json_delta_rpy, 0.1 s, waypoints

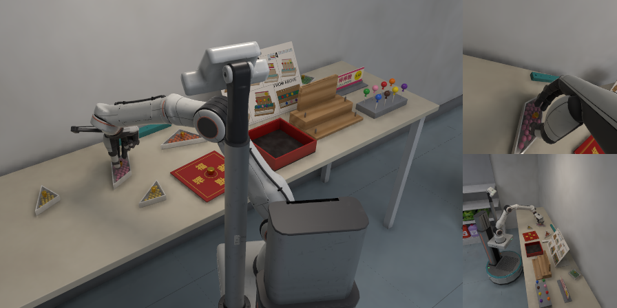R 548 515 63, 0 1 -100, 100 -10 0, 41, tips 21 35 177, 33 97 178, 9 98 178, -14 57 94, -31 56 84. Base. Camera -815 257 1045, 81 -9 -58, -11 -99 1

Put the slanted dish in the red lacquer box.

{"arm": {"position": {"x": 0.0, "y": 0.0, "z": -2.0}, "rotation": {"roll": -0.3, "pitch": 0.0, "yaw": 0.6}, "grip": 0.26, "thumb": {"thumb_x": 0.0, "thumb_y": 5.0, "thumb_z": 0.0}, "index": {"index_x": 0.0, "index_y": -3.0, "index_z": 0.0}, "middle": {"middle_x": 0.0, "middle_y": -5.0, "middle_z": 0.0}, "ring": {"ring_x": 0.0, "ring_y": 0.2, "ring_z": 0.3}, "little": {"little_x": 0.4, "little_y": 0.0, "little_z": -0.9}}, "base": {"forward": 0.5, "left": 0.5, "turn_left": 0.0}}
